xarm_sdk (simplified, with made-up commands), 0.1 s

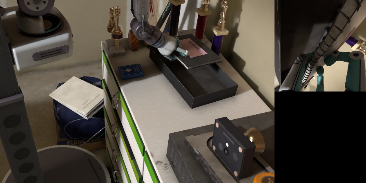R 556 -97 87, 75 -15 -64, 63 -13 77, 9, tips 0 1 116, 14 8 90, -14 8 89. Camera -130 -925 801, 39 66 -65, 87 -48 3
arm.set_servo_cartesian([556.0, -97.4, 86.9, 129.9, -0.1, 78.7])
arm.set_gripper_position(66)
arm.move_thumb(0.0, 1.2, 116.4)
arm.move_index(14.1, 8.1, 89.6)
arm.move_middle(-14.3, 8.3, 89.2)

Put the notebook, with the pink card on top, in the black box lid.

arm.set_servo_cartesian([555.9, -96.8, 70.4, 129.7, -0.2, 78.7])
arm.set_gripper_position(133)
arm.move_thumb(0.0, 16.3, 101.7)
arm.move_index(13.4, 7.3, 90.9)
arm.move_middle(-13.7, 8.3, 91.3)
